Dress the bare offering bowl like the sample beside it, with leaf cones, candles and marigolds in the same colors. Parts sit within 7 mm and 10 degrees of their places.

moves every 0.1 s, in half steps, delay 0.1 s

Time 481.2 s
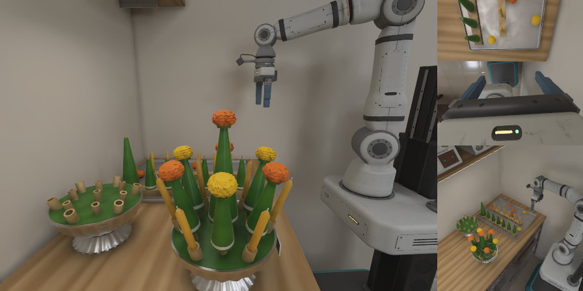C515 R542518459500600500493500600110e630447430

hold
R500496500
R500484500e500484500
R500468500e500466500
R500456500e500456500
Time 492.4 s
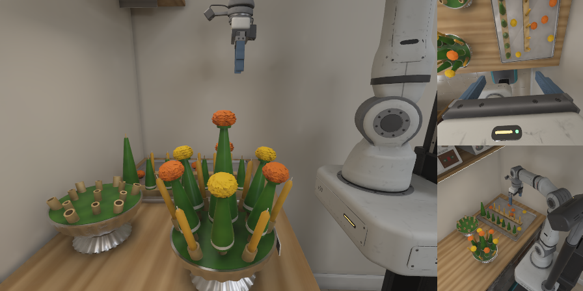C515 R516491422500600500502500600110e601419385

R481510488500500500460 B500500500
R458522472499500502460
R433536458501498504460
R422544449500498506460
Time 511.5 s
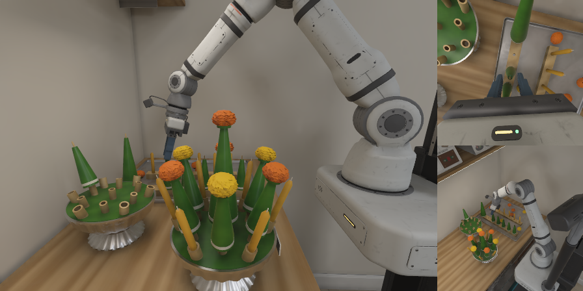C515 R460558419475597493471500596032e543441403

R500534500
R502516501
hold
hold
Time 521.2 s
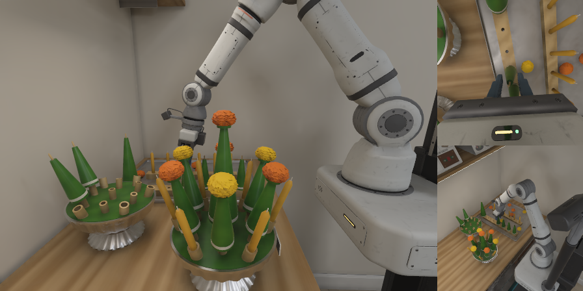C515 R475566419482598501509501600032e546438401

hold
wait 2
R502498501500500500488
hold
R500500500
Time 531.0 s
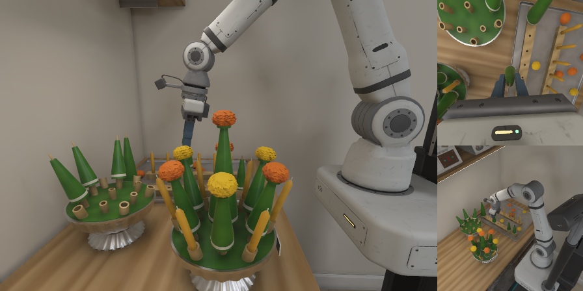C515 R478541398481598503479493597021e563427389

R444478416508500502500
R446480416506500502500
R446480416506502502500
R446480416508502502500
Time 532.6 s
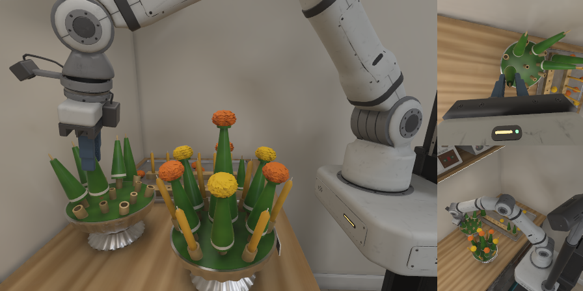C515 R443536347478595520482476595021e538446363

hold
R501508503
R501516504
R498520506
R499518504
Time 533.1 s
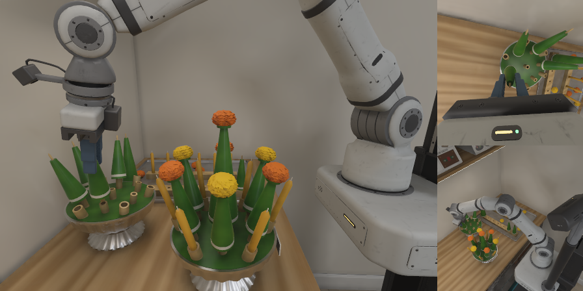C515 R443538348478595520482476595021e538446363

R501510503
hold
hold
R500500500
hold
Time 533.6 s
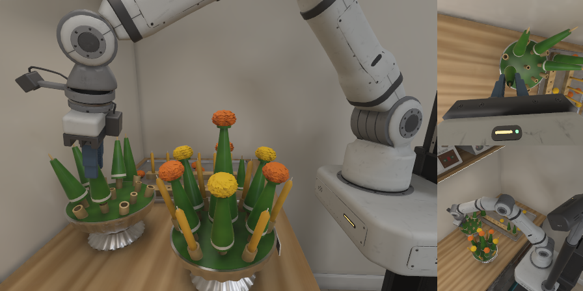C515 R443540348478595520482476595021e537446363

R500508500502500501500
R500514500506500502500
R501516498508500502500
R499512496510500503500
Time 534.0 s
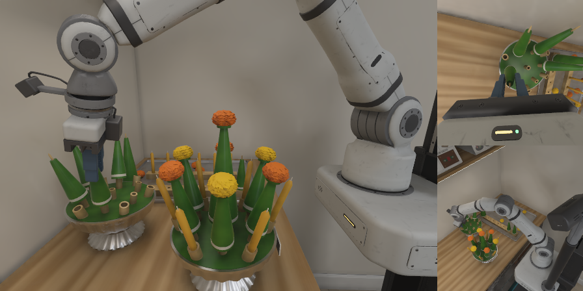C515 R443542348477595523482473595021e536447362

R501508498
hold
hold
R500498500
R500498500500500500519
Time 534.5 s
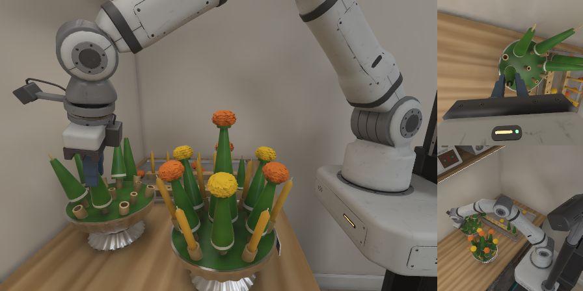C515 R443544348476594526482470594021e536448361

hold
hold
hold
hold
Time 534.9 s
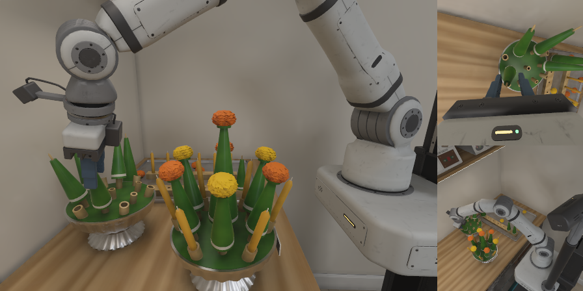C515 R443544348476594526482470594040e536448361

hold
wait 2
R502478492
R503452484
R504426480
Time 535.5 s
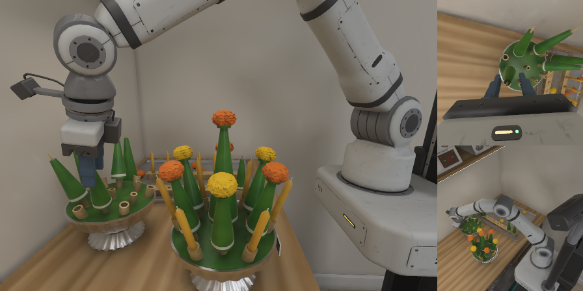C515 R443541347476594526482470594040e536448361

R503416490497500501500
R494432532492500506500
R487458577489500509500
R482480599486498510500
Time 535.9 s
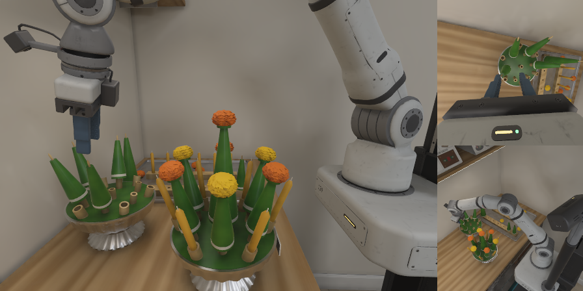C515 R443526349474594522483473595040e542443363

R481492601486498510500
R481496601486500510500
R481498603486500510500
R481498603488500511500
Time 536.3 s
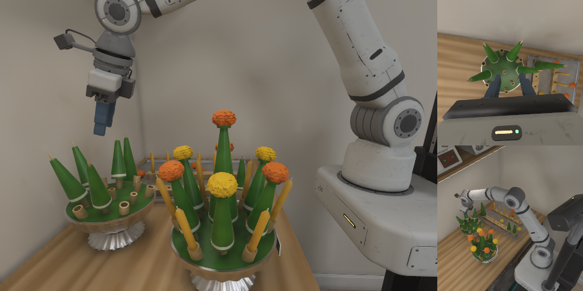C515 R438524371466593512484482597040e545438375

R481498601488500513500
R481498601486498512500
R481498601486498510500
R479498602488500511500
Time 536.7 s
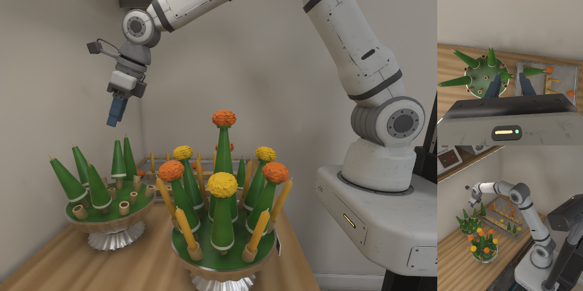C515 R434524394458591502485490598040e546437386

R480502599488500511500
R484516593488500511500
R485530581489500509500
R491538550
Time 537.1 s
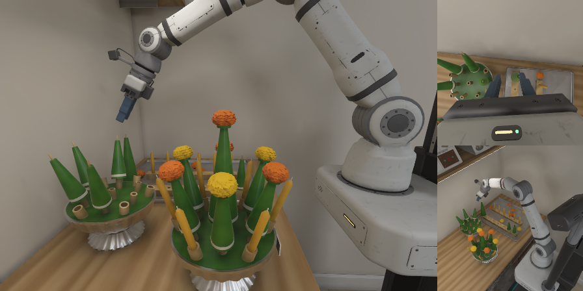C515 R430526414452587494485498599040e543439397

R497538518
R500524500499500502500
hold
R502500501500500500500
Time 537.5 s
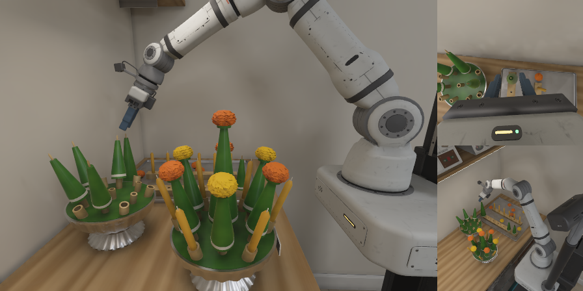C515 R429532418450586492485500599040e540443401

hold
hold
hold
R500522500500500500492
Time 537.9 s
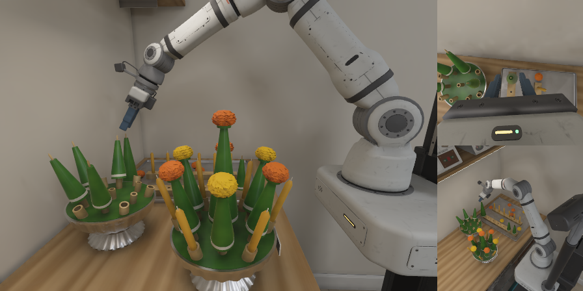C515 R429532418450587493485500599040e540443401

R498544499501500498500
R496562501
R498566499
R500554500
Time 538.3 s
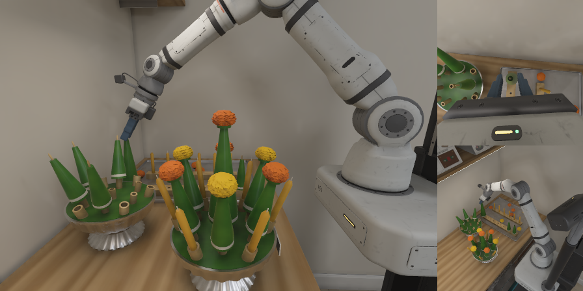C515 R429542418451587493485500599032e537445402

R500534500
R502516501
hold
hold
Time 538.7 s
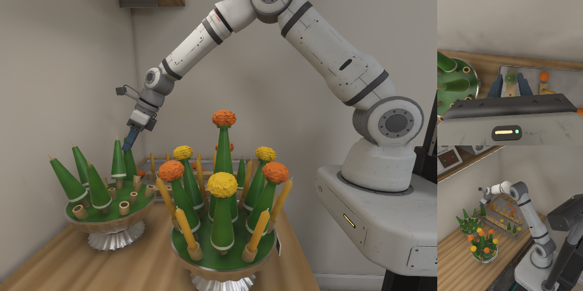C515 R429549418451587493485500599032e534448403

hold
R500500500
hold
hold
R500500500500500500488
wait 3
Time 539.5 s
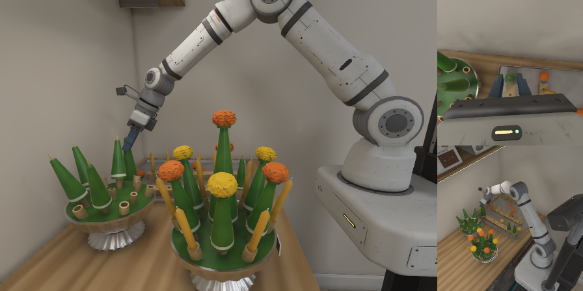C515 R429549418451587493485500599024e534449403

R500486500
R500462500
R509434492
R523416480
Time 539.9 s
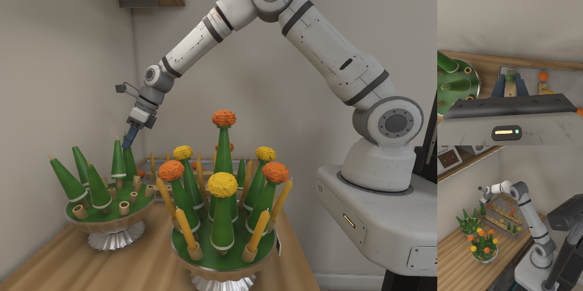C515 R429546419451587493485500599021e535447402

R536412465
R551422451500502500500
R559434439
R560438433499502502500
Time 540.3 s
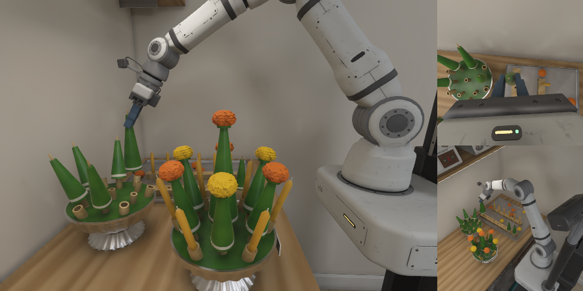C515 R436528412451587493485500599021e547437397

R554440427499504502500
R545440422
R530442415500502500500
R513444412500502500500
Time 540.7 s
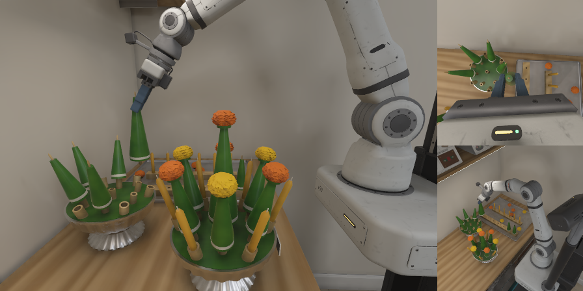C515 R447515396450586494488499599021e562428389

R488454409500502500500
R461466409500502500500
R451500422498502499500
R458542445
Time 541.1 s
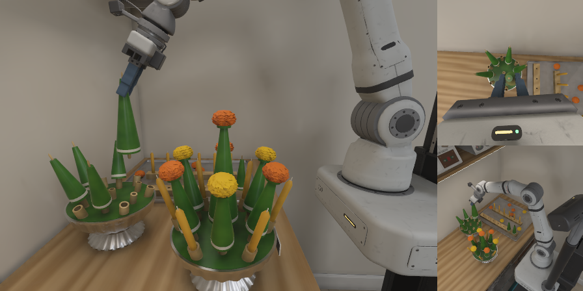C515 R446505377449586495489499599021e564427383

R474564469
R489558488
R499538497
R502516501
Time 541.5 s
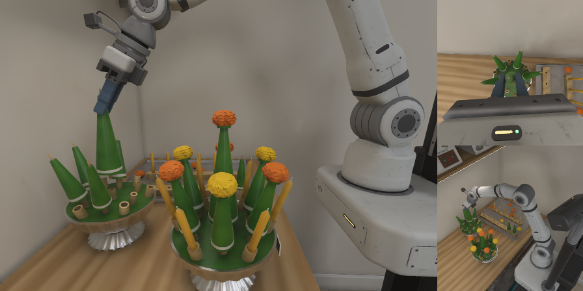C515 R439516368450586495490500599021e556431380

hold
hold
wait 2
R497508501
R496516501
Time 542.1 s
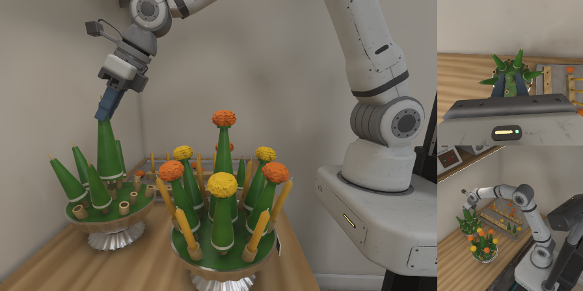C515 R440518368449586495490500599021e555431380

R497522501
R500518500
R502510501
hold
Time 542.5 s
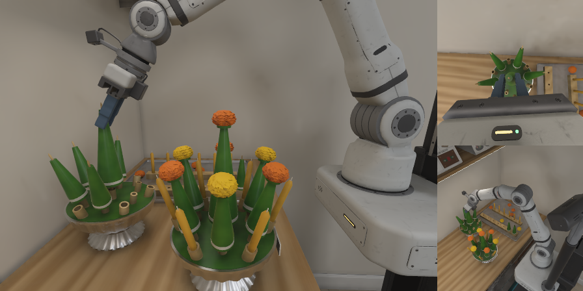C515 R439522369449586495490500599021e553432380

R500500500
hold
R500500500
R500508500
R500514500
R500516500
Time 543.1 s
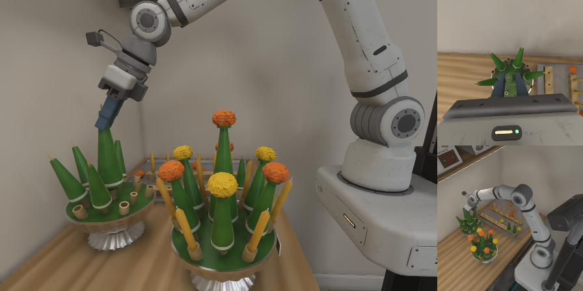C515 R439523369449586495490500599021e553432380

R500512500
hold
hold
hold
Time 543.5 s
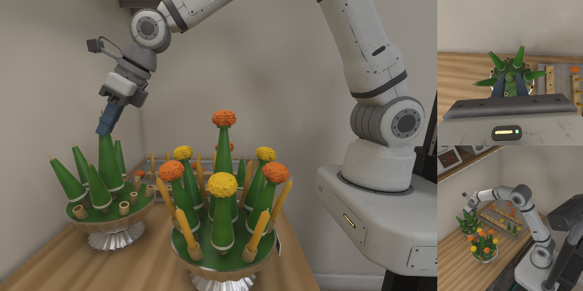C515 R439525369449586495490500599021e552433380

hold
R500500500500502500519
hold
R500500500500500500500
hold
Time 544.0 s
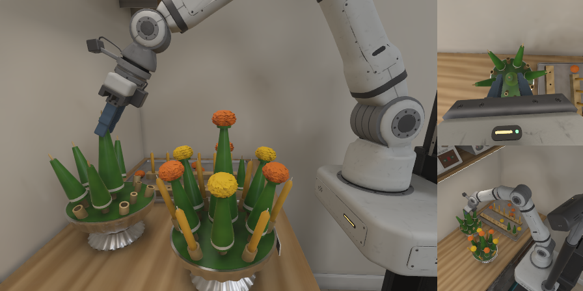C515 R439526369449586495491500600036e552433380

hold
hold
R502476501
R505458504501500498500
R531464522500500494500
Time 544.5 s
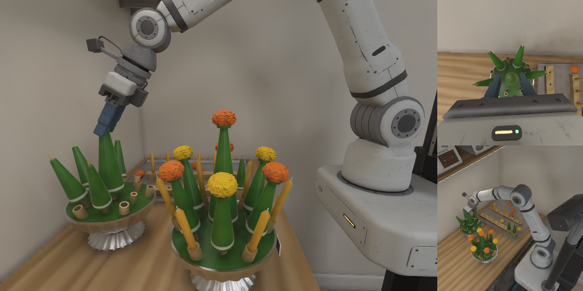C515 R439524369450586495490500600040e552433380

R560490544499502489500
R577510557500504485500
R582522561501504484500
R580530560501502484500
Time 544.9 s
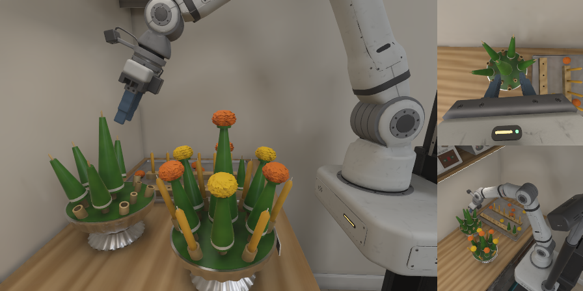C515 R450520377456589496492501600040e560429383

R582532561501502484500
R582530561503504484500
R582528561503504484500
R582530561501502484500
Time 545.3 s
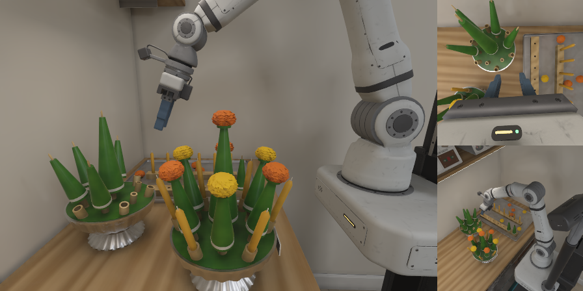C515 R467527390466594497494501600040e568425387

R580530560501502484500
R580530560501504484500
R580528560501504484500
R582530559501504484500
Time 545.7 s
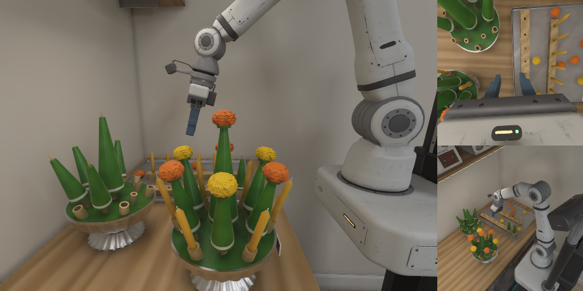C515 R484533403477597498496501600040e574424390

R578534558503502484500
R568544550502502486500
R556554542502502488500
R532552525
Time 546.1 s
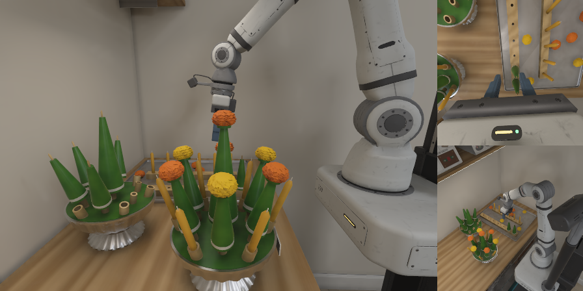C515 R501541415488599499498500600040e576423393

R512540510501500496500
R502522501
hold
R500500500
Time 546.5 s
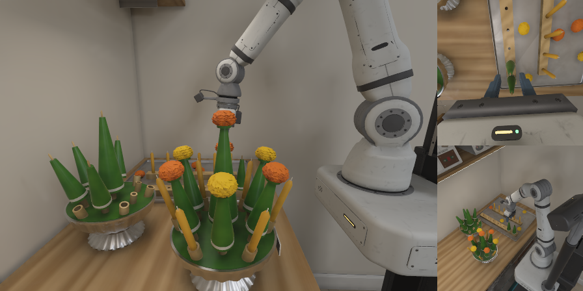C515 R505550418491600500498500600040e572425396

hold
hold
R500522500500502500492
R502544501
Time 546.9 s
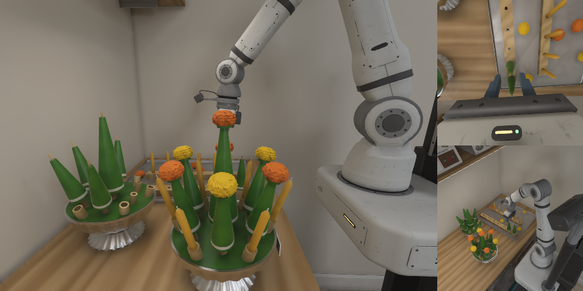C515 R505550419491600500499500600040e571425396

R502560501499500502500
R502564501
R500552500
R500534500
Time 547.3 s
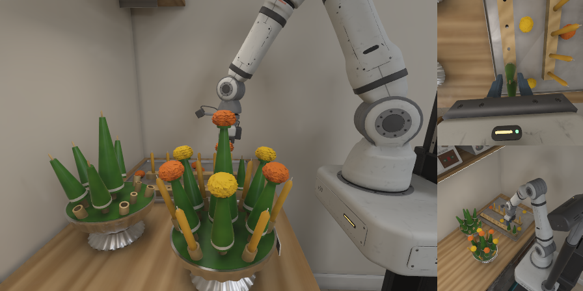C515 R505563419491600500499500600032e563428399

R502516501
hold
R500498500
hold
hold
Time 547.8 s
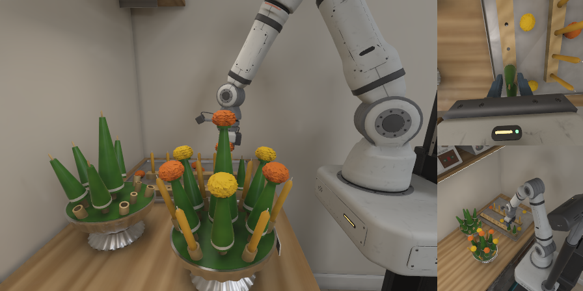C515 R505566419490600500499500600032e560430401

hold
R500500500500500500488
hold
hold
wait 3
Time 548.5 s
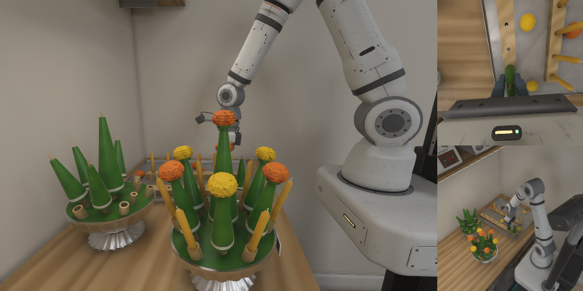C515 R505566419490600500499500600021e560430401

R500486500
R500464500
R486446490499498502500
R463438472496496505500
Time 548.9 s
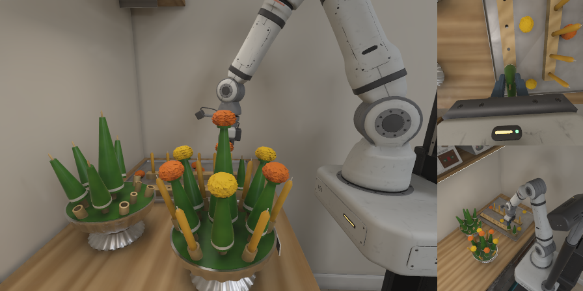C515 R505561418490600500499500600021e562429400

R438440456496492507500
R426446448495490509500
R423450445493490508500
R423450445493490508500
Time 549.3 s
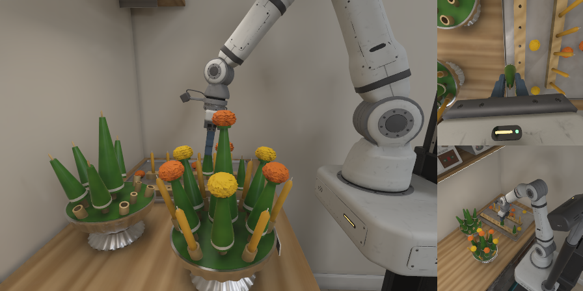C515 R492549409485599496493503600021e566426395

R423452445493490510500
R423452445493490510500
R421452444493490510500
R421454444493490510500
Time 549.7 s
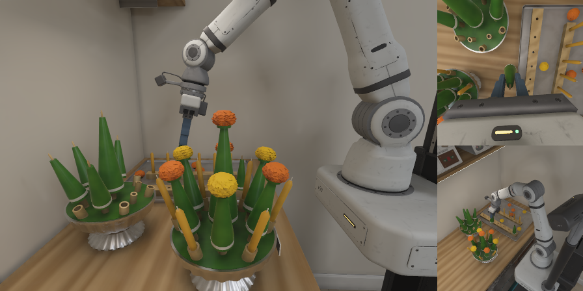C515 R475538397479597490485507599021e563427391

R423464445491492510500
R425480445493492510500
R440502456496494507500
R466524475497496503500
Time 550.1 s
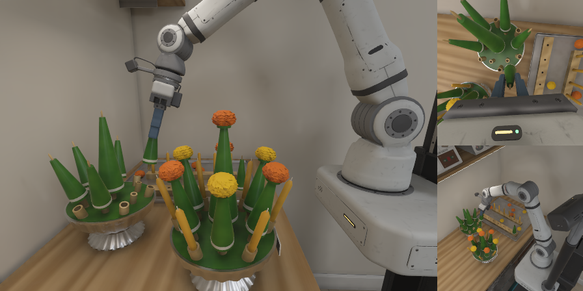C515 R459532385473595484479511597021e557430389

R486528491
R498514499499500502500
hold
R503498499
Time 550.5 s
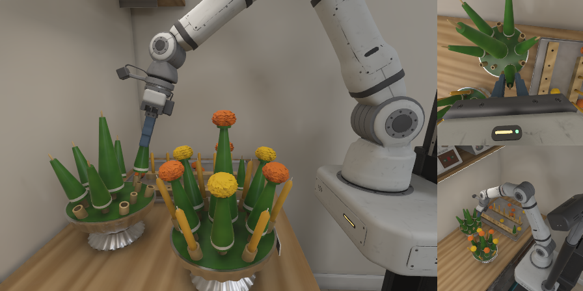C515 R456536383473595483478511597021e552433388

hold
hold
hold
R498506499
R494514498
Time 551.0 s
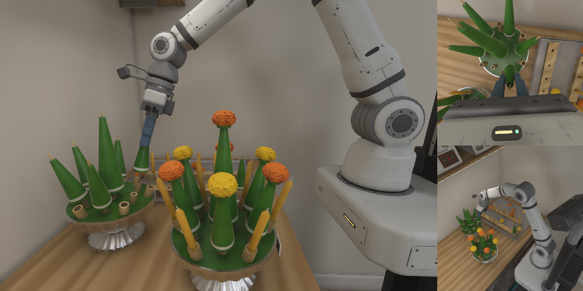C515 R456536383473595483478511597021e552433388

R495518496
R497518497
hold
hold
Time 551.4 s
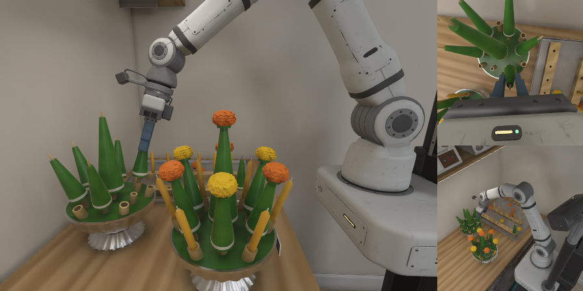C515 R455540382473595483478511597021e550434388

R500500500
hold
hold
R500506500499500502500
R500514500497500503500
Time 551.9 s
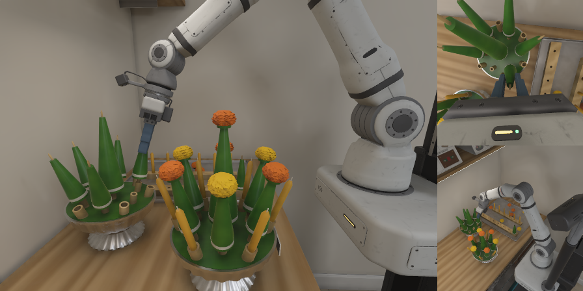C515 R455540382472595483478511597021e549434388

R502516501494500506500
R502514501493500508500
hold
hold
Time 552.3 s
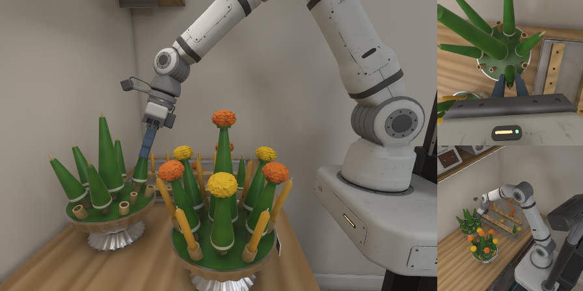C515 R455544382468592479477514596021e549435389

hold
R501500503500500500519
hold
R500500500
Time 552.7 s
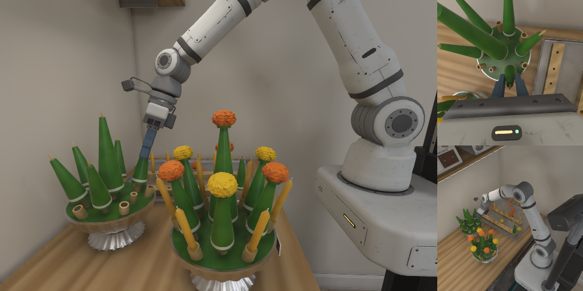C515 R455544382468592479477514596024e549435389

hold
hold
hold
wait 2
R508476507
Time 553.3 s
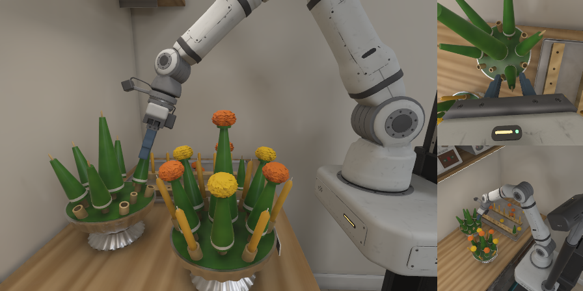C515 R455544382468592479477514596040e549435389

R521454515
R551458530502504494500
R580478546506508487500
R596496555507510483500
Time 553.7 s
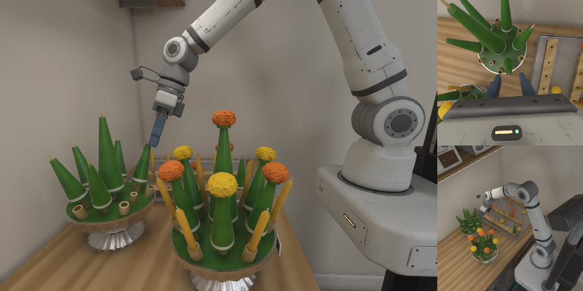C515 R463537387470593481479514597040e556431389

R600504556507512483500
R602510555509512484500
R602510555510512482500
R602510555510512482500
